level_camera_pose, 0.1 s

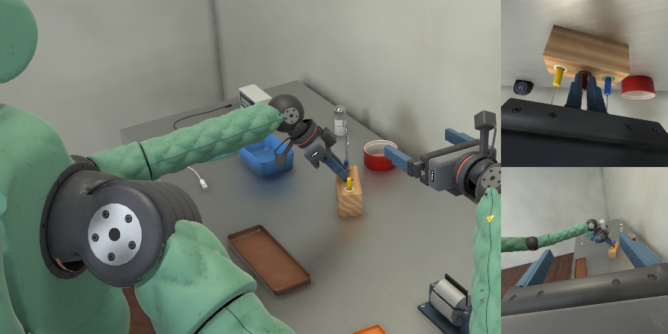R 227 671 1215, -43 7 90, 90 4 43, 110. L 135 1006 1714, 61 79 -1, 2 0 100, 9. Camera 1090, -4 49 87, 100 8 0
R557668554457507590590504543110 L534751679561579499502500600009

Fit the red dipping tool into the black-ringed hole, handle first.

L534752679561580499502500600026
